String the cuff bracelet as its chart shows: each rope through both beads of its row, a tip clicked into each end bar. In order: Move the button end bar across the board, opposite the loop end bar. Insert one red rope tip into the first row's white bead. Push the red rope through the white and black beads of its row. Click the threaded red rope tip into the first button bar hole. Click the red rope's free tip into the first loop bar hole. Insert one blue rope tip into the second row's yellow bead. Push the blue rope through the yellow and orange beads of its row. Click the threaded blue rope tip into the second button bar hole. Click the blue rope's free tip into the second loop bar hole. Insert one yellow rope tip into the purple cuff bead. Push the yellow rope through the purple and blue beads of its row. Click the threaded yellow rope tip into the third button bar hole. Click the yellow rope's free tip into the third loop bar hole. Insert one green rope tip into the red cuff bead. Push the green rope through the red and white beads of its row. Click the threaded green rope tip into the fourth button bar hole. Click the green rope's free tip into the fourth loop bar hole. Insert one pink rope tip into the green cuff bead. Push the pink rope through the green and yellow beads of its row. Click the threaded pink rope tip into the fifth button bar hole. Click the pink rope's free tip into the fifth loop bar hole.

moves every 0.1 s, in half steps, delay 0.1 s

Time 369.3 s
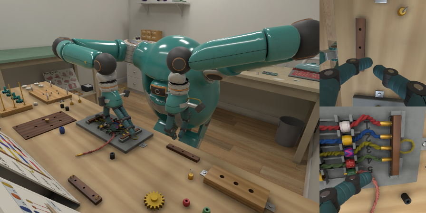C524 R462595409511599492579486440085t500491643i512582643m488604628e401535465 L515584386504600505439506421048t500509645i512491646m488397628e586509377

R497498497
hold
hold
hold
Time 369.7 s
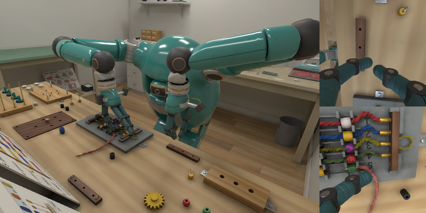C524 R462594409511599492579486440085t500491643i512582643m488604628e401535465 L515584386504600505439506421048t500509645i512491646m488397628e586509377

R506504489e506494495
R511510479499500499500 Le500502497
R506514483
R502520496
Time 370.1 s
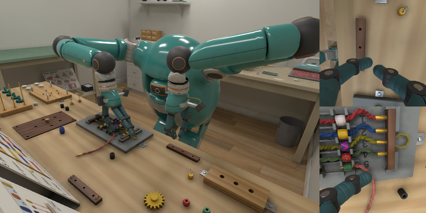C524 R463596406512599492579486440085t500491643i512582643m488604628e403536463 L515584386504600505439507421048t500509645i512491646m488397628e586510377

R500516500
R500518503
R500512508
R500504514
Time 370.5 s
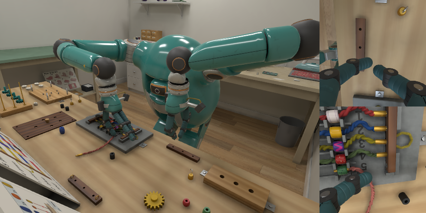C524 R463599406512599492579485440085t500491643i512582643m488604628e402537463 L515584386504600505439506421048t500509645i512491646m488397628e586510377

R497502520
R495500518
R498486510
R500474500t500501499
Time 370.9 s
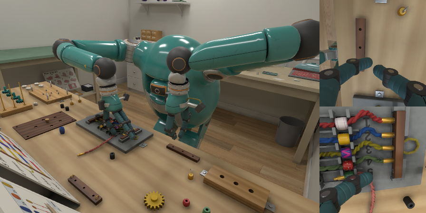C524 R462599410512599491579485440085t500491643i512582643m488604628e400537466 L515584386504600505439506421048t500509645i512491646m488397628e586510377

R499474496t500500499
R495482494t500499500
Rt500499501
R497498497
